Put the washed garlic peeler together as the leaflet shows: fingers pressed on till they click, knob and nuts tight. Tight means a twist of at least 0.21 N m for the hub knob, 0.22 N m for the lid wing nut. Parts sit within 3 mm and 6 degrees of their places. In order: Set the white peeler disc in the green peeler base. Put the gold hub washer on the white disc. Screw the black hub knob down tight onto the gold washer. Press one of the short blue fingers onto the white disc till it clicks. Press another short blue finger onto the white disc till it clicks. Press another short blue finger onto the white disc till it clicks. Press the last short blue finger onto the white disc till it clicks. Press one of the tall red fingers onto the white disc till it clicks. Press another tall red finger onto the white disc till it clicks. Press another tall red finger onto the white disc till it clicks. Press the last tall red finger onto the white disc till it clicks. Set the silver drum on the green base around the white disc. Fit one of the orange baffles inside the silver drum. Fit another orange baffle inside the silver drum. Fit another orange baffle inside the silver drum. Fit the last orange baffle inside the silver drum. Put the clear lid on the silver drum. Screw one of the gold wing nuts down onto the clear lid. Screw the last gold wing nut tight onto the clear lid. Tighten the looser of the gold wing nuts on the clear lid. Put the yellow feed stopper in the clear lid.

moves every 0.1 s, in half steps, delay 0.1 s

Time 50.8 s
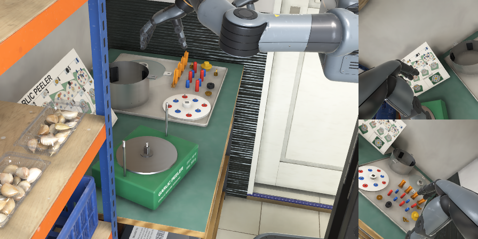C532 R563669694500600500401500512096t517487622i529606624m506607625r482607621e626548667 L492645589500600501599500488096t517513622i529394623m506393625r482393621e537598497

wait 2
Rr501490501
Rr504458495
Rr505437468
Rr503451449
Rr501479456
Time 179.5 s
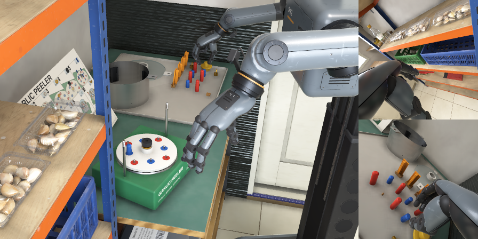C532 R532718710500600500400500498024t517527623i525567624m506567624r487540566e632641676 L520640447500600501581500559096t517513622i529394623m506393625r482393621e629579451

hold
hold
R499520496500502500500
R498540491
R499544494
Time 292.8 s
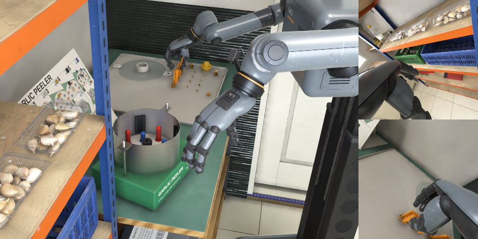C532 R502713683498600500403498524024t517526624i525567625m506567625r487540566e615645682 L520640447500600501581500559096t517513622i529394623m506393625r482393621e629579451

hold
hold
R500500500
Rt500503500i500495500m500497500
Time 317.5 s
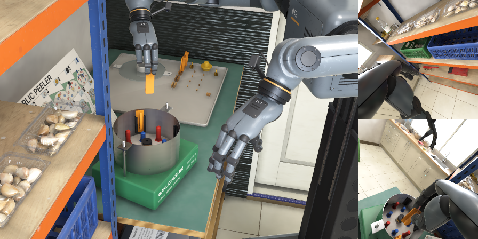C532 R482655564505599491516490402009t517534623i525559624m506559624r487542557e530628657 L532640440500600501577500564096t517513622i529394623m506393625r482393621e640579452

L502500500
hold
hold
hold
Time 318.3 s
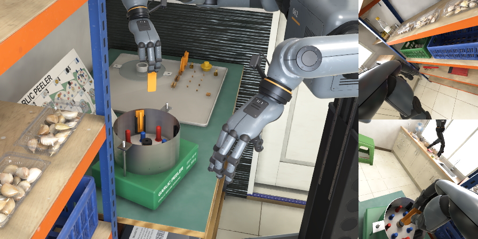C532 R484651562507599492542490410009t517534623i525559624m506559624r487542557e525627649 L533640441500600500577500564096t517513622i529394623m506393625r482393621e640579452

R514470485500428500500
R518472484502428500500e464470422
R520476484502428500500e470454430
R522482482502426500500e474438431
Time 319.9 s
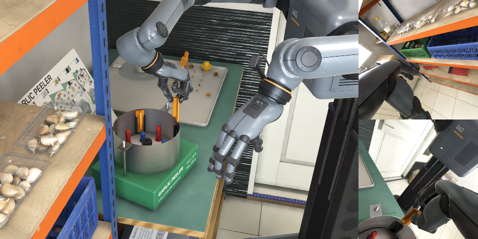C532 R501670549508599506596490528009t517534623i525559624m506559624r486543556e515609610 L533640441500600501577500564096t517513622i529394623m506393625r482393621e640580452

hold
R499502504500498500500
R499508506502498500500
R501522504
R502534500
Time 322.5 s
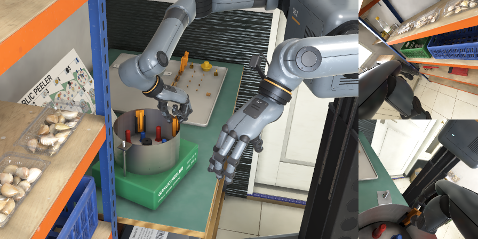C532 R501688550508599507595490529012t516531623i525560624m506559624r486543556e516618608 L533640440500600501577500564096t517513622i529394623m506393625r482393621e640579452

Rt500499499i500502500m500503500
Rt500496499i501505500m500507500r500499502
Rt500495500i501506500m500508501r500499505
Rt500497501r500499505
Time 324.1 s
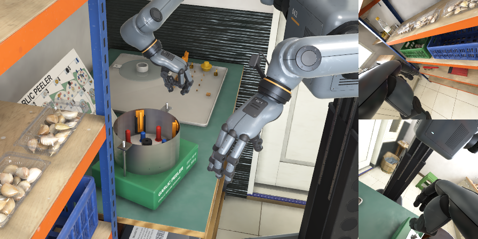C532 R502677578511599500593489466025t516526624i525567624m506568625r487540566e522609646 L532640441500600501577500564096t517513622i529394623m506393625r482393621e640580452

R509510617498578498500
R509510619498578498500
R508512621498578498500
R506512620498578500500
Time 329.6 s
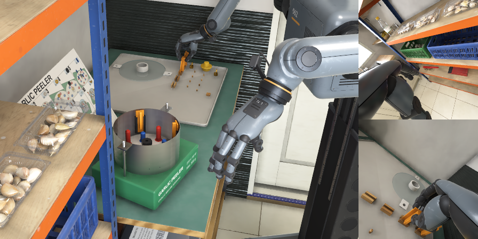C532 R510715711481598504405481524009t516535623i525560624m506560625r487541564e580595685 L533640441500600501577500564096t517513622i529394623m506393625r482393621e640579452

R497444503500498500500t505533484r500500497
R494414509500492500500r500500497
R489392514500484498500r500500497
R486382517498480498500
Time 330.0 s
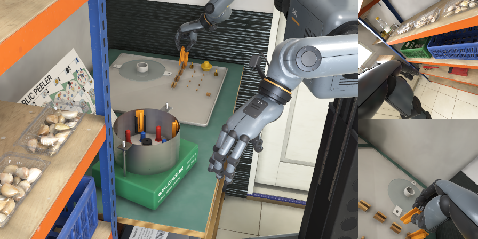C532 R508698713481598504404481518009t516535623i525560624m506560625r487541560e594589684 L533640441500600501577500564096t517513622i529394623m506393625r482393621e640579452

R484380519499480496500r500501497
R481380520499480496500
R483382521499480496500
R483380521498480498500r500501499
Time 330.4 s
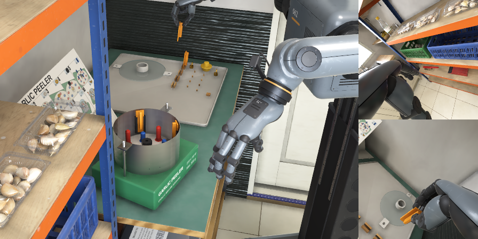C532 R505675716484599501401484505009t516535623i525560624m506560625r487542557e604587681 L533640440500600501577500564096t517513622i529394623m506393625r482393621e640579452

R483386513498482498500
R477416474500486498500
R472452432500490498500
R471478401500492498500
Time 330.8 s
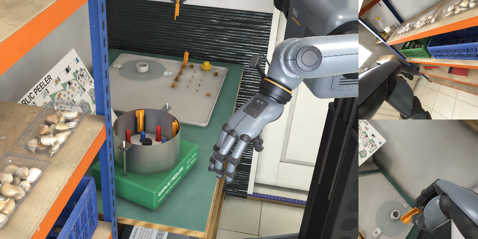C532 R501654714486599499401485493009t516535623i525560624m506560625r486542556e608587680 L533640441500600500577500564096t517513622i529394623m506393625r482393621e640579452

R470492387
R469498382498496500500
R471500383498496500500
R470502385500496500500
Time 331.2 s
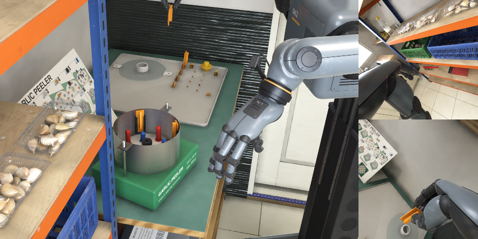C532 R494652689487599498401487489009t516535623i525560624m506560625r486542556e608581678 L533640440500600500577500564096t517513622i529394623m506393625r482393621e640579452

R470502385500496500500
R469502382498496500500
R471504381498496502500
R473506381498496502500e462510514
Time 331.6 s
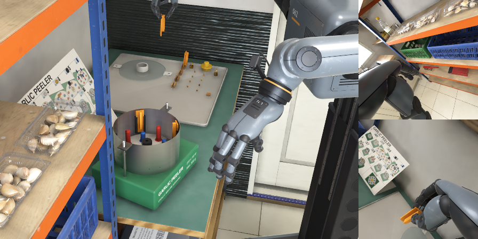C532 R487653660487599498402487486009t516535623i525560624m506560625r486542556e598572675 L533640440500600500577500564096t517513622i529394623m506393625r482393621e640579452

R473506383498496500500
R470504385500496500500
R470508385500496502500
R473508383500496502500
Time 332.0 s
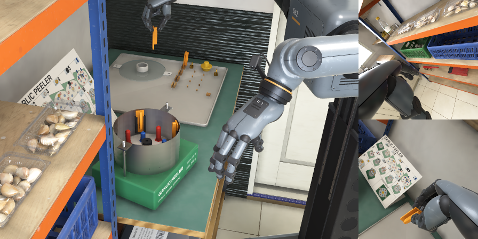C532 R482654637488599498402488483009t516535623i525560624m506560625r486542556e590578679 L533640441500600500577500564096t517513622i529394623m506393625r482393621e640579452

R473508383500496500500
R473510383500496500500
R475512384500496500500
R475514384500496500500
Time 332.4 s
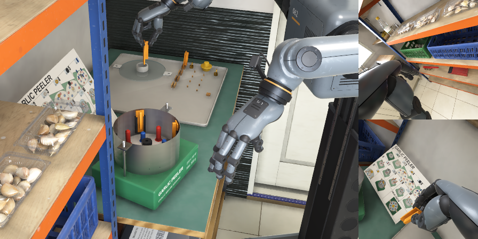C532 R475657608488599498403488480009t516535623i525560624m506560625r486542556e564598682 L533640441500600500577500564096t517513622i529394623m506393625r482393621e640579452

R475514384500496500500e393580464
R477516382500496500500e397570448
R477518382500496500500e402560433
R477518382500496502500 Le500502500
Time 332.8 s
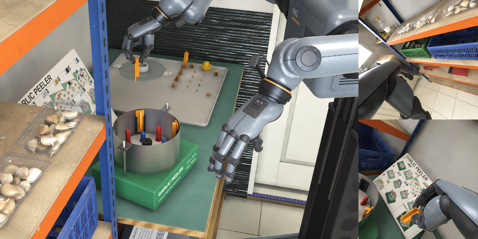C532 R470660586489599497403489478009t516535623i525560624m506560625r486542556e546611675 L533640441500600500577500564096t517513622i529394623m506393625r482393621e640579452

R479518383500496502500
R478518385500494500500
R478522385
R478522387498496502500
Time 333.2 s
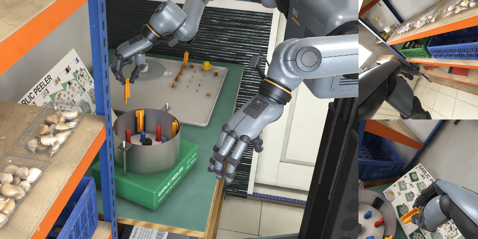C532 R465664560490599498404489475009t516535623i525560624m506560625r486542556e528620656 L533640441500600500577500564096t517513622i529394623m506393625r482393621e640579452

R479522393498496502500
R483516418
R491512447500498500500
R495508476
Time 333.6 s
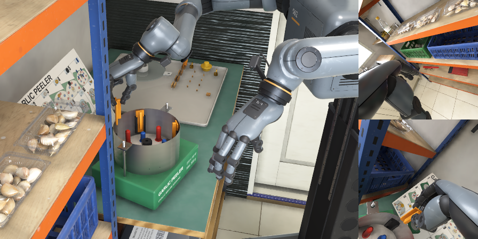C532 R461668539490599497404489473009t516535623i525560624m506560625r486542556e519626635 L533640440500600501577500564096t517513622i529394623m506393625r482393621e640579452

R497504495e498494498
R500502502e500496502
Re501498504
hold
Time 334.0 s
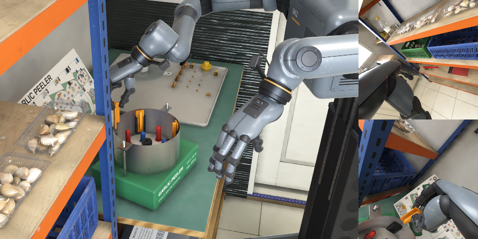C532 R461669537490599497405489472009t516535623i525560624m506560625r486542556e518626632 L533640441500600500577500564096t517513622i529394623m506393625r482393621e640579452

hold
R502506498504496501500
R502514498506494501500
R500524498504496501500
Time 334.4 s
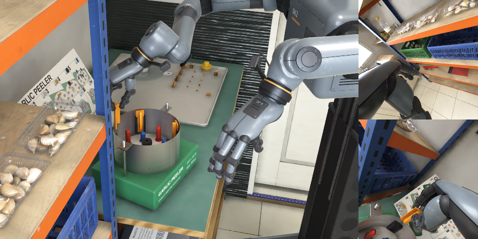C532 R461671537489599499405489470009t516535623i525560624m506560625r486542556e518626632 L533640440500600501577500564096t517513622i529394623m506393625r482393621e640579452

R500534498
R500530500
R500522502t505532485i499483493m500481490
R500518500
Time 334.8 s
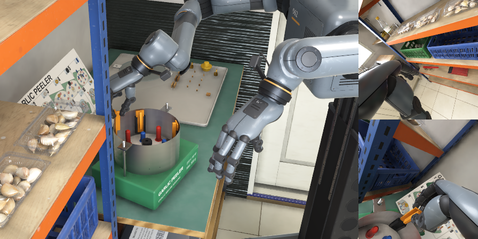C532 R461677537489599500405490469009t516535623i525560624m506560625r486542556e519629631 L533640440500600501577500564096t517513622i529394623m506393625r482393621e640579452

R500516500
hold
R500502500
hold
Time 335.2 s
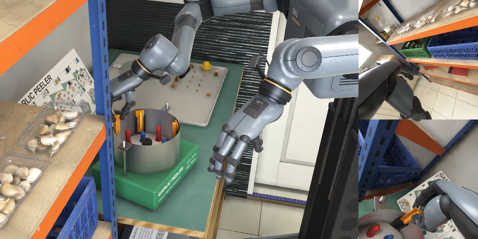C532 R461679536489599499405489469009t516535623i525560624m506560624r486542556e519630631 L533640440500600501577500564096t517513622i529394623m506393625r482393621e640579452

hold
R500518500
R500536500
R500542500
R498536500
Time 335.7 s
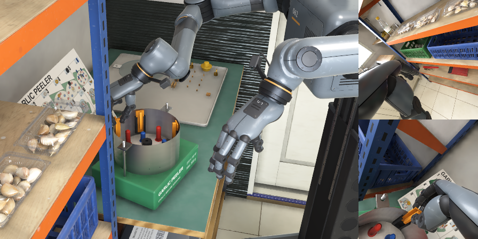C532 R461683536489599499405490469009t516535623i525560624m506560624r486542556e520632631 L533640440500600501577500564096t517513622i529394623m506393625r482393621e640579452

R500522500
hold
R500500500
hold
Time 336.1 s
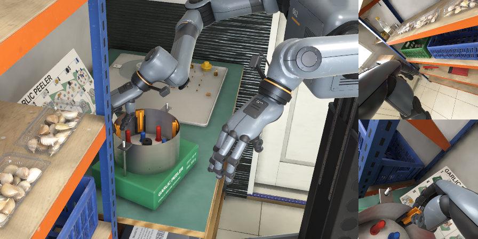C532 R461688536489599500405489469009t516535623i525560624m506559624r486542556e520635630 L533640440500600501577500564096t517513622i529394623m506393625r482393621e640579452

Rt504525490i499487495m500486493
Rt501509498i500496499m500495498
Rt500499500i500501500m500501500
hold
Rt500499499i500502500m500502500
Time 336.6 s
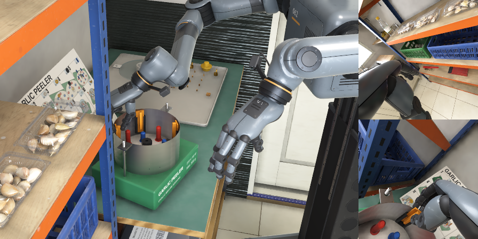C532 R461688536489599499405490469011t517533624i525561624m506560624r486542556e520635630 L533640441500600501577500564096t517513622i529394623m506393625r482393621e640579452

Rt500499499i500502500m500503500
Rt500495500i501506500m500506500r500499502
Rt500494500m500506500r500499505
Rt500496500m500504500r500499505
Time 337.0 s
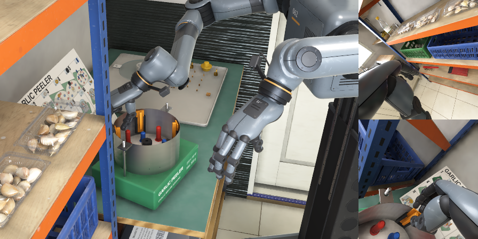C532 R460688536489599499405489469017t516530623i525564624m506564624r487542557e520635630 L533640440500600501577500564096t517513622i529394623m506393625r482393621e640579452

Ri500501500r500499506
R500498500r500499505
hold
R500494500r500500502
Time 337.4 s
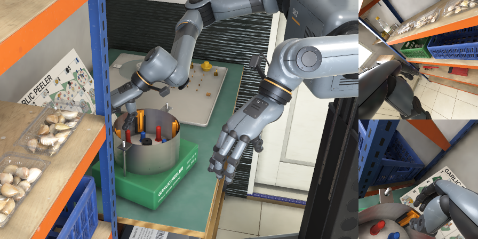C532 R460688536489599499405489469025t516526623i525568624m506568624r487540564e520635630 L533640440500600501577500564096t517513622i529394623m506393625r482393621e640579452

R500480500e496486501
R500464500r500500501e493476503
R502458502
R502462502
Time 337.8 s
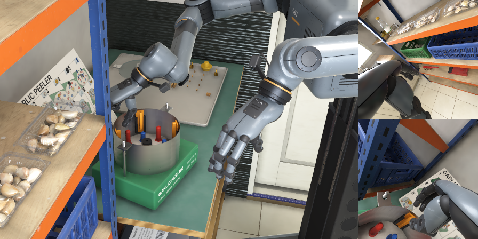C532 R460683536489599499405489469025t516526623i525568624m506568624r487540566e519631631 L533640440500600501577500564096t517513622i529394623m506393625r482393621e640579452

R500478500
hold
hold
hold
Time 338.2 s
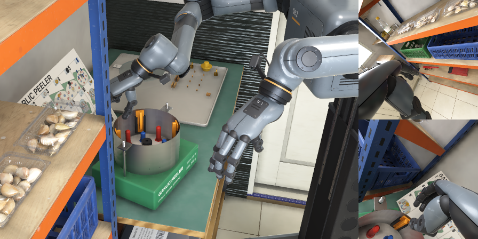C532 R460679536489599499405489469025t516526623i525568624m506568624r487540567e519630631 L533640440500600501577500564096t517513622i529394623m506393625r482393621e640579452

Re504518499
R500498500e514552493
Re524578485
R500500500e529584478
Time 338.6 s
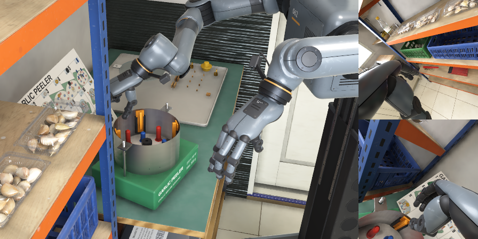C532 R461678536489599499405490469025t516526623i525568624m506568624r487540567e522640629 L533640440500600501577500564096t517513622i529394623m506393625r482393621e640579452

Re533582470
R500500500e539578464
Re542570458
R500500500e544564450
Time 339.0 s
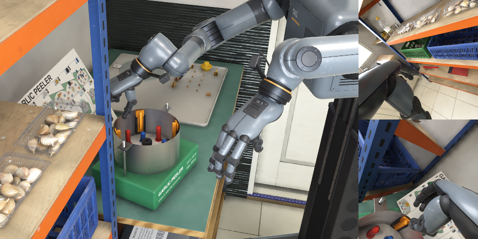C532 R460678536490599499405490469025t516526623i525568624m506568624r487540567e530657622 L533640440500600501577500564096t517513622i529394623m506393625r482393621e640579452

Re547560445
R500500500e548552439
Re540538447
R500500500
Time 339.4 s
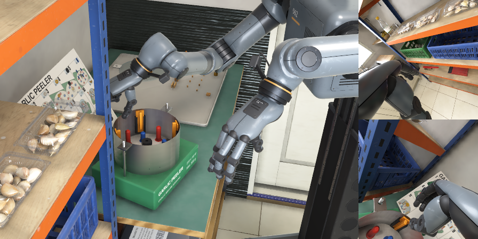C532 R461678536490599499405490469025t516526623i525568624m506568624r487540567e538666612 L533640440500600501577500564096t517513622i529394623m506393625r482393621e640579452

hold
hold
R502500529500502500500e503502525
R505500559500504500500e510512547
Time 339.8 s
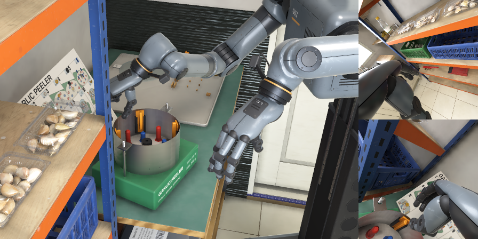C532 R461678537489599500405490469025t516526623i525568624m506568624r487540567e540668609 L533640440500600501577500564096t517513622i529394623m506393625r482393621e640579452

R509502590500508502500e523522562
R510500611500510502500
R512502620498510502500
R512504621498510500500
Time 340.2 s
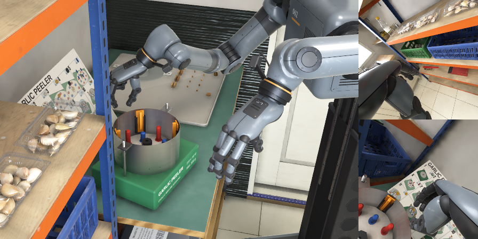C532 R463679561488599499404488476025t516526623i525568624m506568624r487540567e548674626 L533640441500600501577500564096t517513622i529394623m506393625r482393621e640579452

R514504622500510500500
R514504622500510500500
R516504620500510500500
R518506621500510502500
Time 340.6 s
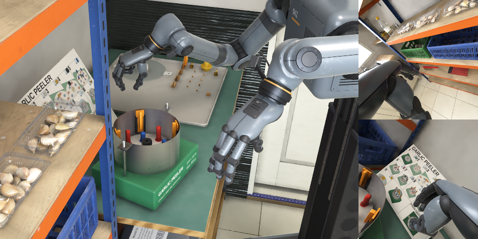C532 R465680585487599499402487482025t516526623i525568624m506568624r487540567e556676638 L533640440500600501577500564096t517513622i529394623m506393625r482393621e640579452

R520506621500510502500
R523508620502510500500
R523510618502510500500e564492553
R525510618500510500500
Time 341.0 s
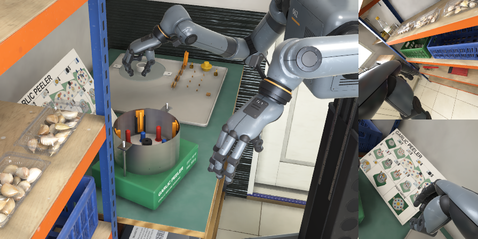C532 R471681615486599500401486491025t516526623i525568624m506568624r487540567e574676653 L533640440500600501577500564096t517513622i529394623m506393625r482393621e640579452

R529510619500510502500
R531514618500510502500
R534514616500510500500
R536516615500512500500
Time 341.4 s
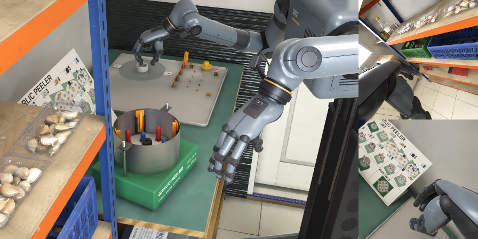C532 R478684641485599501401485498025t516526623i525568624m506568624r487540567e590674661 L533640441500600501577500564096t517513622i529394623m506393625r482393621e640579452

R538516615500512502500
R538518613500510502500
R541520611502510500500
R545520612502510500500
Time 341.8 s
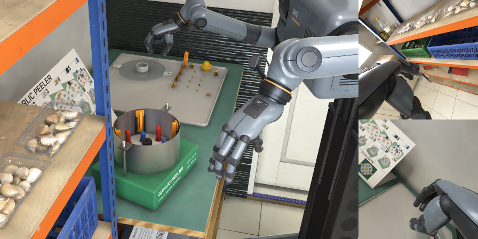C532 R485687663484599501401484505025t516526623i525568624m506568624r487540567e600672663 L533640440500600501577500564096t517513622i529394623m506393625r482393621e640579452

R547520613500510502500
R547522611500510502500
R548522609500510502500
R548522609500510502500
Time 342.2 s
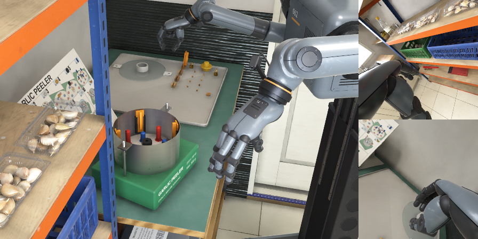C532 R497693691483598502402482513025t516526623i525568624m506568624r487540567e613667665 L533640441500600501577500564096t517513622i529394623m506393625r482393621e640579452

R550524607502510500500
R552524608502510500500
R552524606500510502500
R548524597500510502500
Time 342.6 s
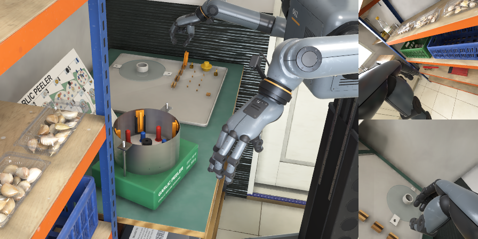C532 R508698715482598504404481520025t516526623i525568624m506568624r487540567e618663667 L533640441500600501577500564096t517513622i529394623m506393625r482393621e640579452

R534528569
R518530537502504500500
R507520514
R500510502
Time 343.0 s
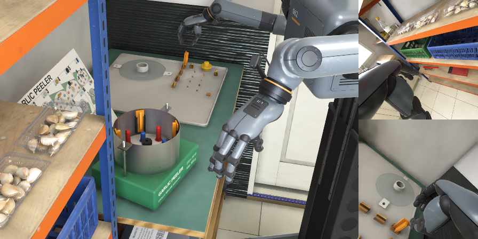C532 R513703725481598504405481524025t516526623i525568624m506568624r487540567e618662667 L533640441500600501577500564096t517513622i529394623m506393625r482393621e640579452

hold
hold
hold
R502516498
R504532499
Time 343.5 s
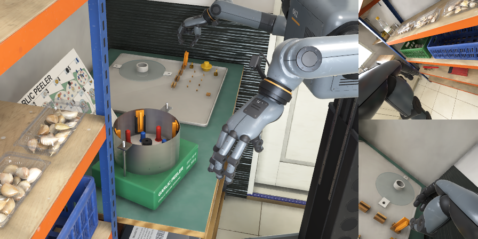C532 R513704725481598505405480524025t516526623i525568624m506568624r487540567e618663667 L533640441500600501577500564096t517513622i529394623m506393625r482393621e640579452

R504538499
R502538498
R502534500
R500528500
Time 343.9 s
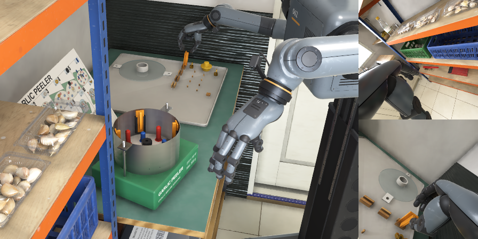C532 R514712725481598505405481524025t516526623i525568624m506568624r487540567e617665665 L533640441500600501577500564096t517513622i529394623m506393625r482393621e640579452

R500516500
hold
R500500500
hold
Rt500501500i500499500m500497500
Rt500503500i500497500m500495500
